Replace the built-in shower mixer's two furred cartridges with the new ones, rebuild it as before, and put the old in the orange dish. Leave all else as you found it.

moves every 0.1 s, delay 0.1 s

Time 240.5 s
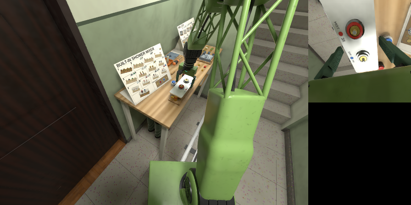C548 R558636418500600500416500555104e555482345

R509486534500468500500
R512494545500465500500
R514504553500465500500
R514509554500465500500
R514512553500464500500
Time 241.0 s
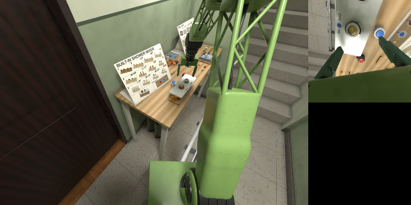C549 R564634441500600500400500495104e558490358

R514515553501464500500
R513518549501465500500
R512520542501465500500
R509521532501465500500
R506520521501465500500
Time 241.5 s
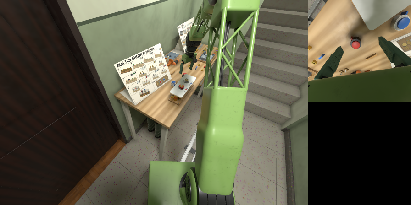C549 R571643464500600500424499435104e562506376

R502515511501472500500
R501507504
R500501500500497499500
hold
R500501500500500500500
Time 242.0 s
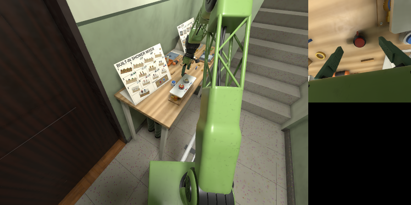C549 R571647467500600500443500418104e563509380

hold
R500500500
R499503500500500500460
R500508500500500500460
R501514500500500500460
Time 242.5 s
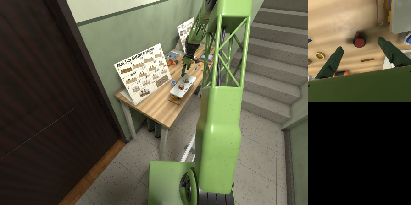C549 R572648467500600500443500418091e563509380

R501519500500500500467
R500520500
R500519500
R500515500
R500512500
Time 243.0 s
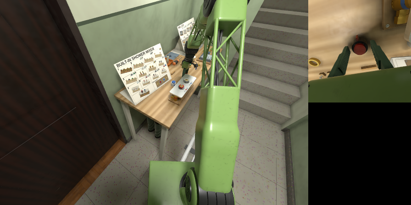C549 R572658467500600500443500418058e564514385

R500507500
R500503500
hold
hold
hold
R500500500500500500460
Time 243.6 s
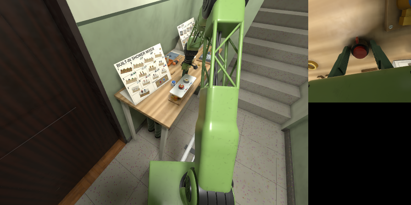C549 R572660467500600500443500418058e564515386

R500500500500500500460
R500500500500500500460
R500500500500500500460
R500500500500500500490
R500499499500500500490
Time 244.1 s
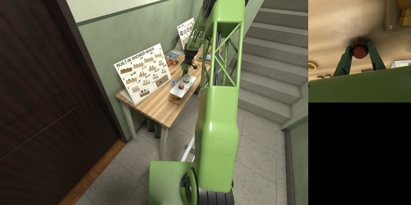C549 R572660467500600500443500418041e564515386

R500497499500500500490
R500493500
R500482500
R499468497
R497456491
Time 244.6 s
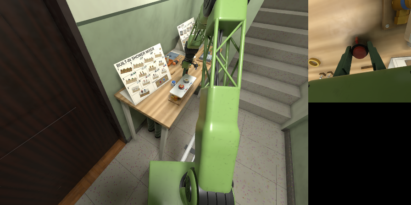C549 R572652467500600500443500418041e563511382

R494448483
R491446472
R488450462
R485459454500501500500
R482468448
